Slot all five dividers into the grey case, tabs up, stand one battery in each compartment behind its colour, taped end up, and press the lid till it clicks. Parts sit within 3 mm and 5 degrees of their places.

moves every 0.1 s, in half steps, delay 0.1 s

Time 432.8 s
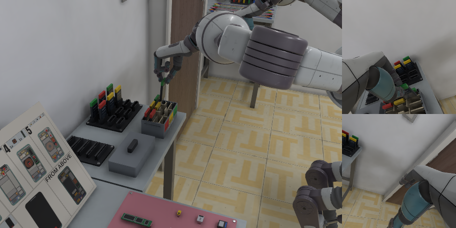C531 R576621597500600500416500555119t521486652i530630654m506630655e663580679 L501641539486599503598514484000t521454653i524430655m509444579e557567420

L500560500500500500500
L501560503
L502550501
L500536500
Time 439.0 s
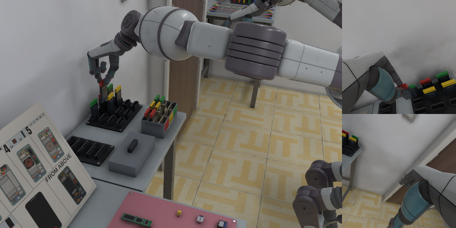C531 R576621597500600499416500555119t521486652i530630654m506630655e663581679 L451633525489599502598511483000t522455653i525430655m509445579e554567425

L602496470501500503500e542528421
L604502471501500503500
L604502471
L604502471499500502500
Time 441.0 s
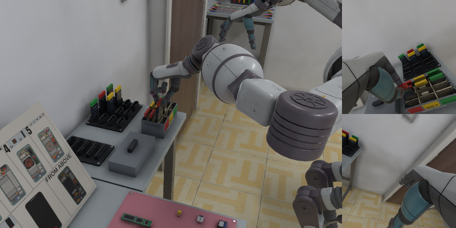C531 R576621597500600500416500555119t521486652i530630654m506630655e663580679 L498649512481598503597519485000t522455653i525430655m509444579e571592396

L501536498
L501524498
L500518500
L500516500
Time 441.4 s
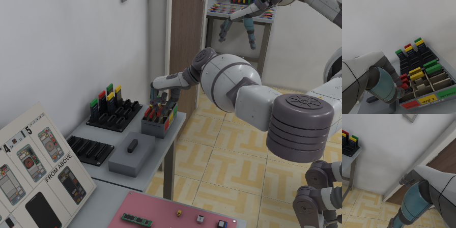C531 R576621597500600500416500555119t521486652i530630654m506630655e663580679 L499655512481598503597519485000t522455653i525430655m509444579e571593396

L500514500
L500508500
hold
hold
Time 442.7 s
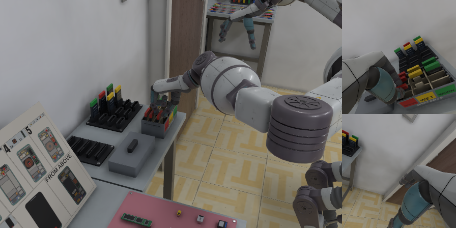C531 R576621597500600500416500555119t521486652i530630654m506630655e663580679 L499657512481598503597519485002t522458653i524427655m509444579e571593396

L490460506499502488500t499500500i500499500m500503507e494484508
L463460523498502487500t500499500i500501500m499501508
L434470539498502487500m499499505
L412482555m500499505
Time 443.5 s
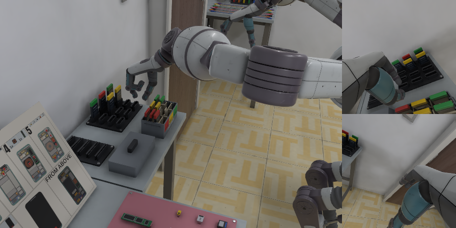C531 R576621597500600500416500555119t521486652i530630654m506630655e663580679 L477648526492600502598508483005t521460653i524424655m509446591e557572417

L402500561e455482594
L406504557
L417512549
L445522532
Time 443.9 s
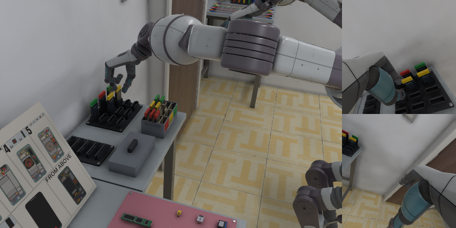C531 R576621597500600500416500555119t521486652i530630654m506630655e663580679 L455648540492600502598508483005t521461653i524424655m509446593e546566442

L473528513
L491520500
hold
hold
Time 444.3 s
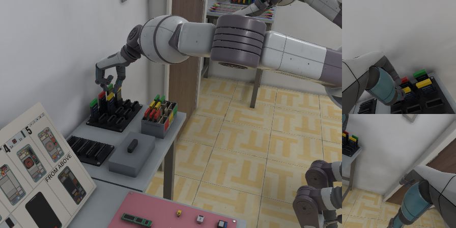C531 R576621597500600500416500555119t521486652i530630654m506630655e663580679 L450653543491600502598509483005t521461653i524424655m509446593e544568446

L500500500
hold
hold
hold
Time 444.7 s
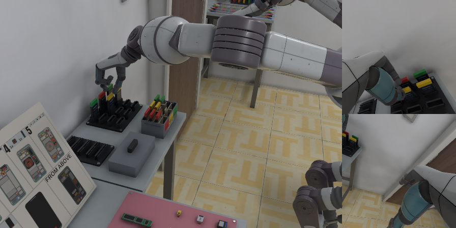C531 R576621597500600500416500555119t521486652i530630654m506630655e663580679 L450653543491600502598510483005t521461653i524424655m509446593e544568445

hold
hold
hold
L500502500
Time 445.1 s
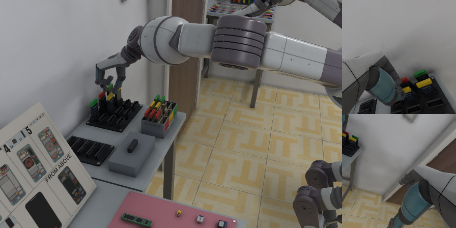C531 R576621597500600500416500555119t521486652i530630654m506630655e663580679 L450653543491600502598510483005t521461653i524424655m509446593e544568445

L500510500
L501518498
L501522498
L500520500t500499500
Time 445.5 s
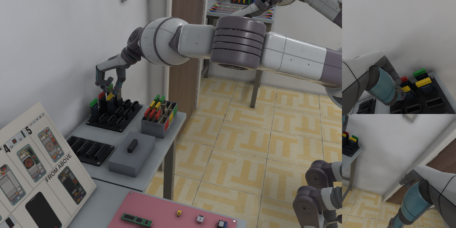C531 R576621597500600500416500555119t521486652i530630654m506630655e663580679 L450655543491600502598510483005t521461653i524424655m509446593e544569446

L500514500t500496500i500504500
hold
Lt500496500i500504500
Lt500496500i500504500
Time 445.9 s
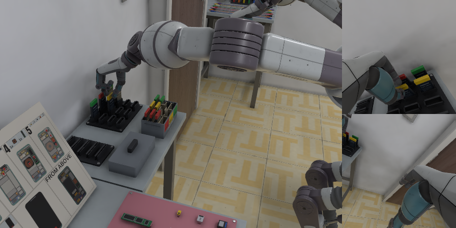C531 R576621597500600500416500555119t521486652i530630654m506630655e663580679 L450657543491600502598510483000t521457653i524427655m509446593e544569446

Lt500496500i500504500
Lt500501500i500501500
Lt501497499i501503499m500500499
Lt501493497i501507497m500500496
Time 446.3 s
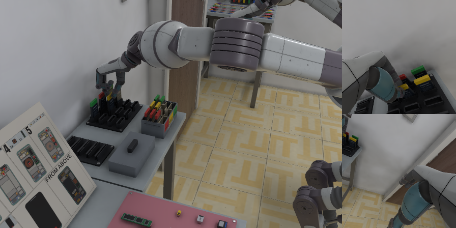C531 R576621597500600500416500555119t521486652i530630654m506630655e663580679 L450657543491600502598510483000t521456653i524429655m509446592e544569446

hold
Lt500493498i501507498m500500496
L500498500m500500496
L500484500m500500496
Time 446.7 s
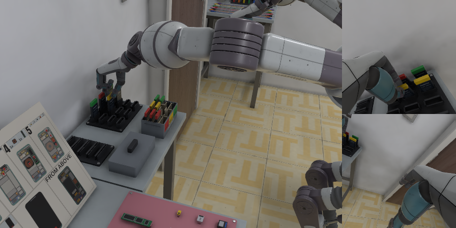C531 R576621597500600500416500555119t521486652i530630654m506630655e663580679 L450657543491600502598510483000t521455653i524430655m509446588e544570446

L500466500t501493498m500500496
L502442501
L502426501m500500496
L504408500
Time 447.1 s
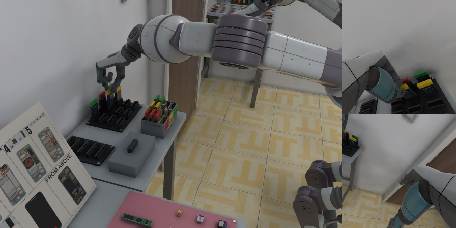C531 R576621597500600500416500555119t521486652i530630654m506630655e663580679 L450647543490600503598510483000t521455653i524430655m509446583e546566444

L514406494
L546428486m500499498
L577460475501500503500e532494436
L594484468e534508423
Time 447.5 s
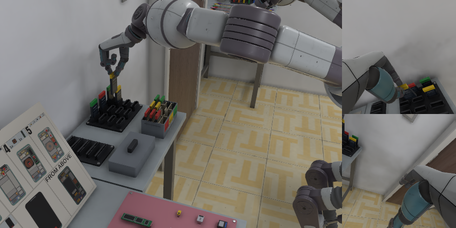C531 R576621597500600499416500555119t521486652i530630654m506630655e663580679 L459632540489599503598511484000t521455653i524430655m509445579e551561436

L600496465501500503500e534516423
L601500468499500502500e534518428
L601502468499500502500
L601502468499500502500
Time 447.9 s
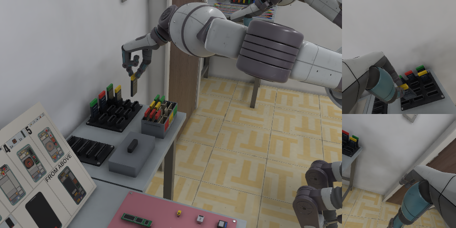C531 R576621597500600500416500555119t521486652i530630654m506630655e663581679 L477631533487599503598514484000t521455653i524430655m509445579e557564424

L601502468
L594504468500500500500
L582508474500500500500
L555518482
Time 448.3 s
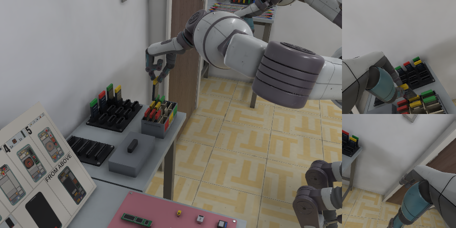C531 R576621597500600500416500555119t521486652i530630654m506630655e663581679 L499632526484599504597516484000t521455653i524430655m509445579e565572408

L527524492498500499500
L508518498
hold
hold
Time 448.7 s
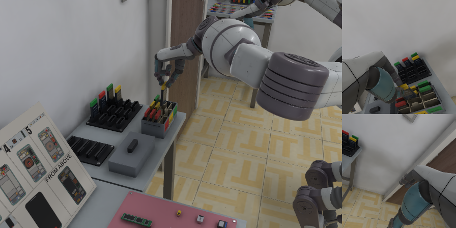C531 R576621597500600500416500555119t521486652i530630654m506630655e663581679 L502635525484599504597516484000t521455653i524430655m509445579e566575406

hold
L501518498
L501536498503498499500
L500554500
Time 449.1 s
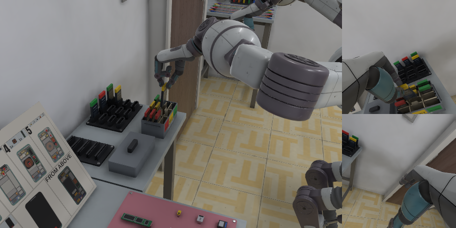C531 R576621597500600500416500555119t521486652i530630654m506630655e663580679 L502638525485599504597516484000t521455653i524430655m509445579e565576406

L498560499
L500564500
L500562500
L502548501
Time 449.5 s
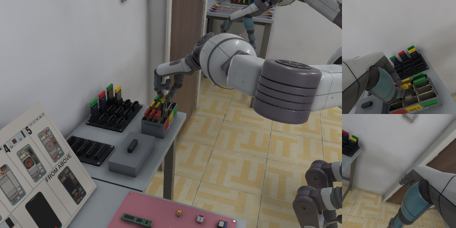C531 R576621597500600500416500555119t521486652i530630654m506630655e663580679 L502651525485599504598516485000t521455653i524430655m509445579e563578407

L501534498e494514503
L500522500e496512500
L500516500
L500510500
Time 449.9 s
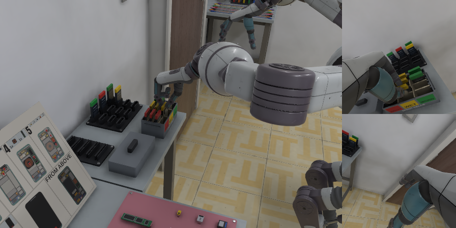C531 R576621597500600500416500555119t521486652i530630654m506630655e663580679 L502657525485599505598516485000t521455653i524430655m509445579e562580407

L500506500
L500504500
hold
hold
L500504500t501497499i501503499
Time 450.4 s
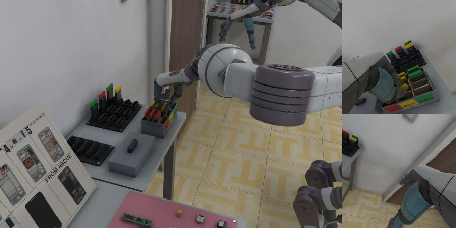C531 R576621597500600500416500555119t521486652i530630654m506630655e663580679 L502658525485599505598516485000t521455653i524430655m509445579e562581408

Lt500501500i500501500
Li500499500
Lt500501500
L502502501t500501500i500499500
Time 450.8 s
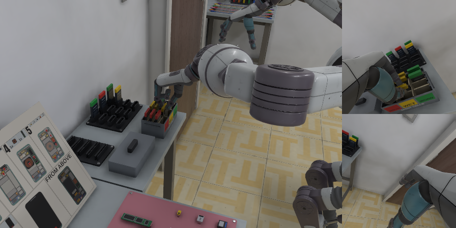C531 R576621597500600500416500555119t521486652i530630654m506630655e663580679 L502658525485599505598516485000t521456653i525429655m509445579e562581408

L503498499t500501500i499499500
L503488499t500505500i499494500m500500501
L500478500i499493499m500501506
L499466502497500496500i499495500m500501505
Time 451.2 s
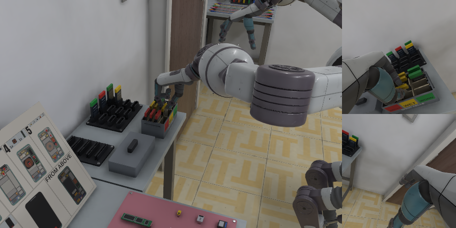C531 R576621597500600500416500555119t521486652i530630654m506630655e663580679 L503656525485599505598516485005t521460653i524424655m509445581e563580407

L490460506496500491500t500500501i500499500m500501509
L464462526496502491500i500502500
L433470546498502492500i500502500m500500506
L416486560
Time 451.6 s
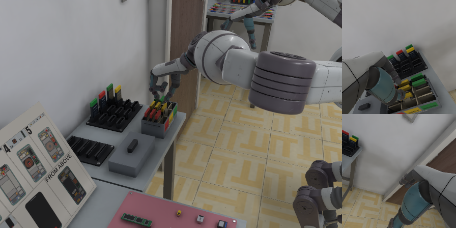C531 R577621596499600500416500555119t521486652i530630654m506630655e663580679 L498649528490599503598511484006t521461654i524423655m509446590e562575410

L409494565m500499502
L406500566e457472590
L404500565m500500501
L404502565
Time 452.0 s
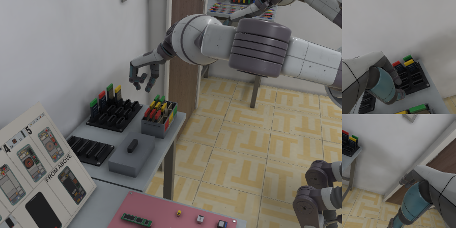C531 R576621597500600500416500555119t521486652i530630654m506630655e663580679 L477648543492600502598508483006t521460654i524424655m509446592e551564434

L407500564
L412504562
L422510553
L447522535
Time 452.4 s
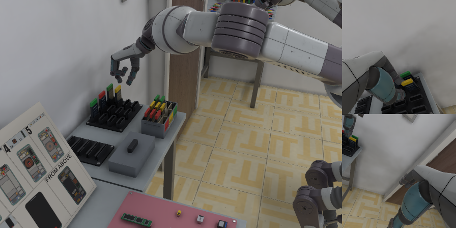C531 R576621597500600500416500555119t521486652i530630654m506630655e663580679 L458649556492600502598508483005t521460654i524424655m509446593e544563454

L474526515
L490520502
hold
hold
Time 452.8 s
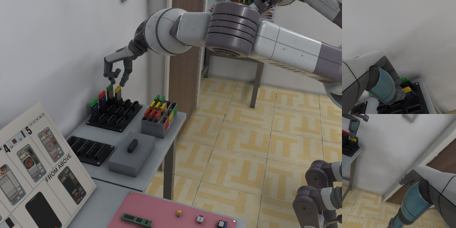C531 R576621597500600500416500555119t521486652i530630654m506630655e663580679 L455652558491600502598509483005t521460654i524424655m509446593e542564458

hold
hold
hold
hold
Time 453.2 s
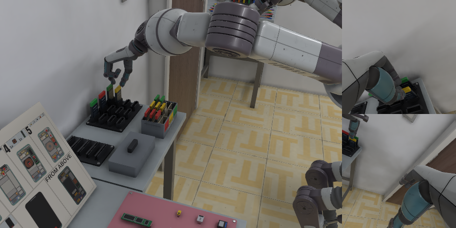C531 R576621597500600500416500555119t521486652i530630654m506630655e663580679 L455652558491600502598509483005t521460654i524424655m509446593e542564457

hold
L501510498
L501518498500498500500
L500522500
L500518500t500496499i500501500
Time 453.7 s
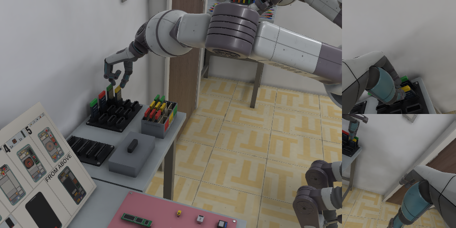C531 R576621597500600500416500555119t521486652i530630654m506630655e663580679 L455655558491600502598509484005t521460654i524424655m509446593e542565458

L500512500t500493499i500504500
L500506500
Lt500496500i500505500
Lt500497500i500505500
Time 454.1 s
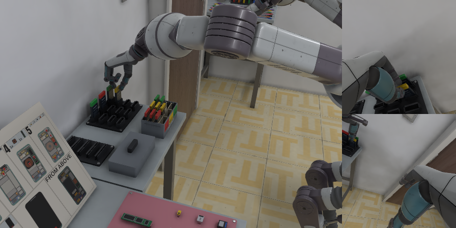C531 R576621597500600500416500555119t521486652i530630654m506630655e663580679 L455657558491600502598509484000t521455653i524427655m509446593e541566458

Lt500499499i500502499
L500502500t501495498i501505498m500500497
Lt501493497i501506497m500501496
Lt501493498m500500496
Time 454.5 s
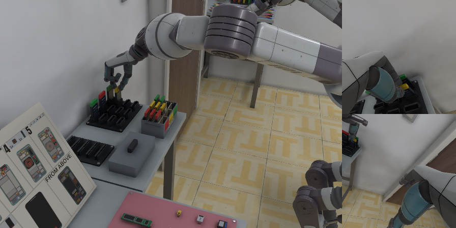C531 R576621597500600500416500555119t521486652i530630654m506630655e663580679 L455657558491600502598509484000t521454653i524428655m509446592e541566458

Li501506498m500500496
Lm500500496
L500496500m500500496
L500482500
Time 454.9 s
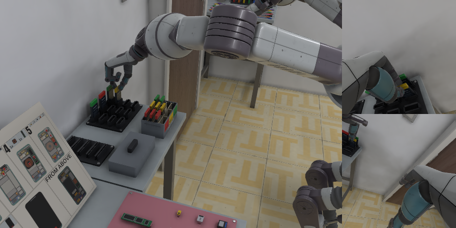C531 R576621597500600500416500555119t521486652i530630654m506630655e663580679 L455657558491600502598509484000t521453652i524428654m509446586e541566458

L500462500m500500496
L502436501
L503414499m500500496e515474485
L510402494e519470476
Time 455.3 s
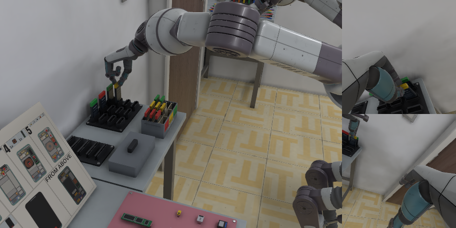C531 R576621597500600500416500555119t521486652i530630654m506630655e663580679 L455648558491600502598510484000t521453652i524428654m509446581e543562456

L525406484m500499498
L553434465499500502500
L580470448501500503500
L593494436501500503500
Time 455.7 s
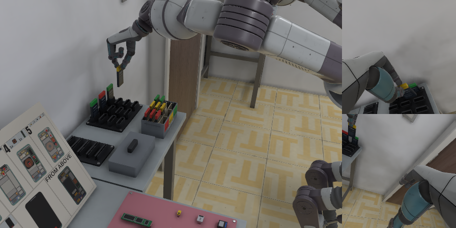C531 R576621597500600499416500555119t521486652i530630654m506630655e663580679 L461632555490599502598510484000t521453652i524428654m509445579e548557449

L596502435501500503500
L596502438e536526406
L596502438500500500500
L595502437499502502500
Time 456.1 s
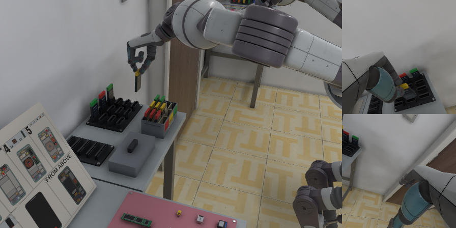C531 R576621597500600500416500555119t521486652i530630654m506630655e663581679 L483631540487599504598514484000t521453652i524428654m509445579e558562423

L595502437
L590506442500500500500
L580508448500500500500
L556520464
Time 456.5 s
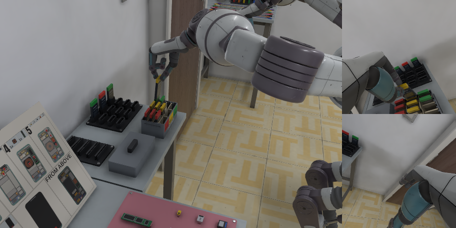C531 R576621597500600500416500555119t521486652i530630654m506630655e663581679 L499631528484599505597516484000t521453652i524428654m509445579e564570410

L530526482
L509520496
hold
L500502500
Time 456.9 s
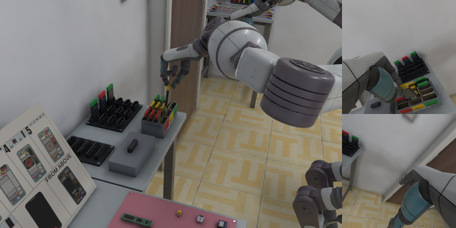C531 R576621597500600500416500555119t521486652i530630654m506630655e663580679 L507635523484599505597516484000t521453652i524428654m509445579e568577403

hold
hold
hold
L501518498498498499500
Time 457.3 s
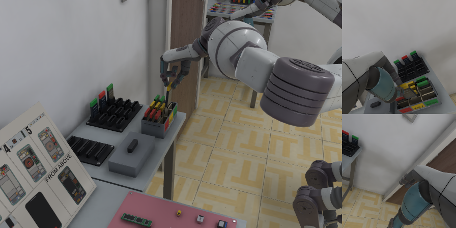C531 R576621597500600500416500555119t521486652i530630654m506630655e663580679 L507635523485599504597516484000t521453652i524428654m509445579e567576403

L501536498499498497500
L501552498499498497500
L500558500
L500564500
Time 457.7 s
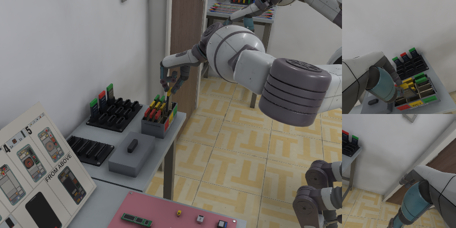C531 R576621597500600500416500555119t521486652i530630654m506630655e663580679 L507641523486599503598514485000t521453652i524428654m509445579e566577404

L500562500
L500546500e492518502
L502532501
L501522498
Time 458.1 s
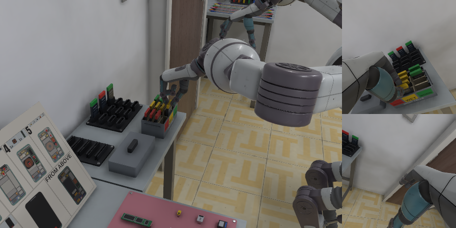C531 R576621597500600500416500555119t521486652i530630654m506630655e663580679 L507654523486599503598514485000t521453652i524428654m509445579e564580406

L500516500
L500510500
L500508500
hold
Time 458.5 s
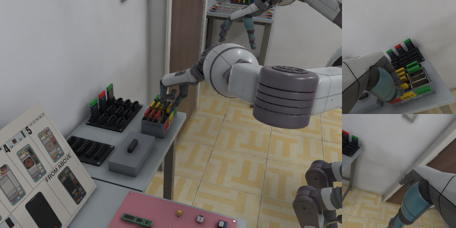C531 R576621597500600500416500555119t521486652i530630654m506630655e663580679 L507658523486599503598514485000t521453652i524428654m509445579e564581406

hold
L500504500t501496499i501505499m500499500
Lt500499500i500502500m500499500
Lt500501500i500499500m500501500
